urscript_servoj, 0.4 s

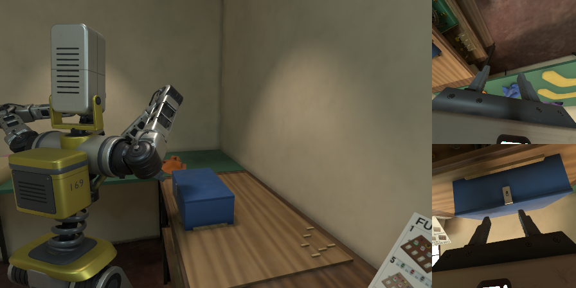R joints 127 -4 -119 129 -81 99 -7, 315 -131 186, 46 -67 -58, 82 57 -1, 60. L joints 127 66 -105 128 -79 88 -119, 368 241 251, 25 0 -97, 1 100 0, 60. Torso joints 404. Base. Camera -571 -626 549, 94 27 -22, 28 -96 2
servoj([2.2099, -0.0622, -2.0833, 2.2494, -1.4097, 1.7302, -0.1138]) # right
rq_move(116) # right
servoj([2.2163, 1.1453, -1.8380, 2.2419, -1.3862, 1.5414, -2.0755]) # left
rq_move(116) # left
set_torso([0.404])
set_base([0.000, 0.000, 0.0000])

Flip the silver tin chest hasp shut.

servoj([2.3101, -0.0637, -2.0613, 2.2483, -1.3373, 1.7009, -0.1687]) # right
set_base([0.000, 0.000, -0.0003])
